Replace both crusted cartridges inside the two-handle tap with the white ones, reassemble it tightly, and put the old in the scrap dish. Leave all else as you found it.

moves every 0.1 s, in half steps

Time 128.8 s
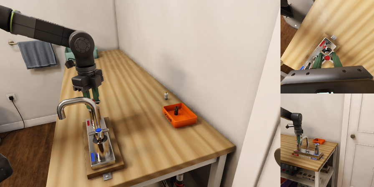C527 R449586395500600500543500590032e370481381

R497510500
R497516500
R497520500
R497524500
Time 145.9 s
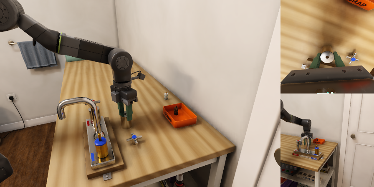C527 R479602399500600500566500425042e397501388

hold
hold
hold
hold
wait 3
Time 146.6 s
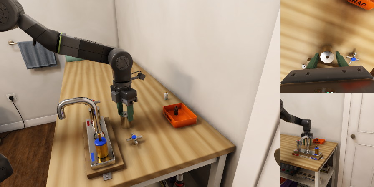C527 R479602399500600500566500425056e397501388

R497476500500500500491
R497454497
R495442488
R490444475500502500500
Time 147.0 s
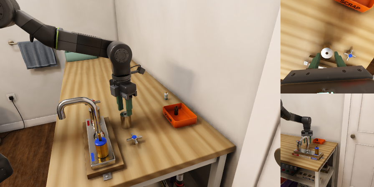C527 R478594398500600500566500425047e394498387

R483444452500504500500
R477446428500506500500
R473446414500508500500
R469448406500510500500
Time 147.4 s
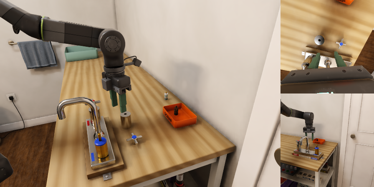C527 R474583384500600500562500422047e388491379

R468452405500512500500
R469454406500510500500
R473462414500508500500
R476474424500508500500
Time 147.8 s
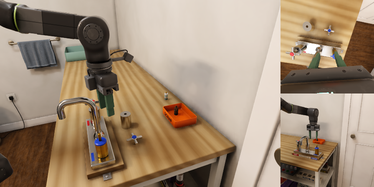C527 R469573364500600501556500417047e381485370

R479492437498506501500
R482510450497504500500
R488534466499504498500
R491552479500504500500
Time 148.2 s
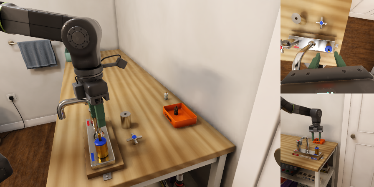C527 R465576352500600500553500415047e379484366

R495572488
R499582496
R497570500
R497548503
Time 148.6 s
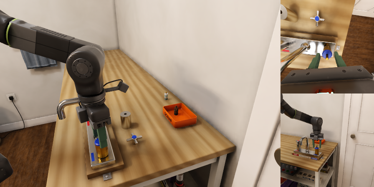C527 R465592351500600500552500415047e385488365

R498522501
hold
hold
R497498500500500500460
R497498500500500500460
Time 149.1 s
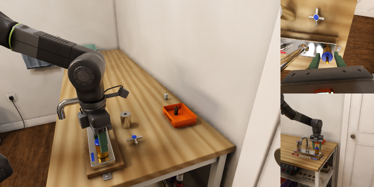C527 R465595351500600500552500415047e386489365

R498498501500500500460
hold
R498500501500500500490
R498500501500500500490
R498500501500500500490
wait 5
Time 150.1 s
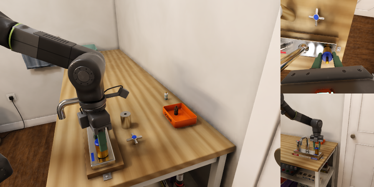C527 R465595351500600500552500415034e386489365

R498500501500478500500
R498500501500450500500
R498500501500420500500
R498498501500398500500
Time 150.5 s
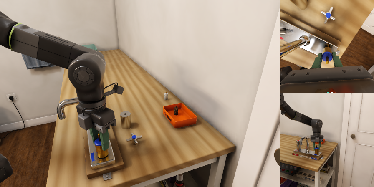C527 R465595351500600500584500445034e386489365

R498498501500390500500
R498500501500388500500
R498500501500388500500
R498500501500390500500
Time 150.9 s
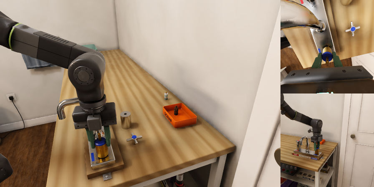C527 R465595351500600500597500526034e386489365

R498500501500390500500
R498500501500388500500
R498500501500388500500
R498498501500390500500
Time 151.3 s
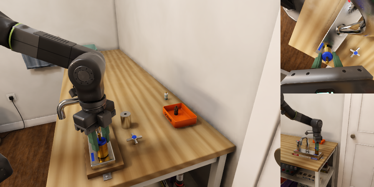C527 R465595351500600500546500589034e386489365

R498498501500390500500
R498498501500388500500
R498498501500388500500
R498500501500390500500
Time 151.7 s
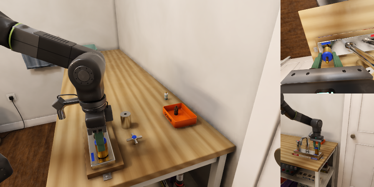C527 R465595351500600500464500593034e386489365

R498500501500390500500
R497500500500388500500
R497500500500388500500
R497500500500388500500
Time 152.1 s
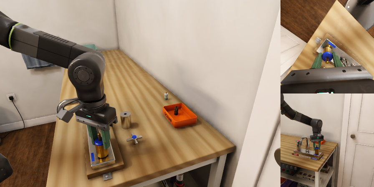C527 R465594351500600500407500536034e386488365

R498500501500390500500
R498498501500390500500
R498498501500388500500
R498498501500388500500
